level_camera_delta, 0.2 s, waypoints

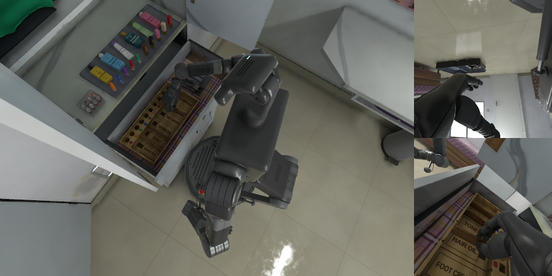R -106 1160 522, -3 99 -16, -52 -16 -84, 1, tips 15 38 124, 24 53 125, 6 54 125, -10 42 56, -22 42 51. L 209 1269 -78, 93 -34 -11, -22 -80 56, 96, tips 15 12 123, 21 -106 124, 4 -106 125, -13 -107 122, -28 -104 102. Base. Camera 1815, 7 95 29, 100 -7 0

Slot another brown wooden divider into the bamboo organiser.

R480509462498500501499t502511497i499494497m500495498r500500500l500500500 L500500500
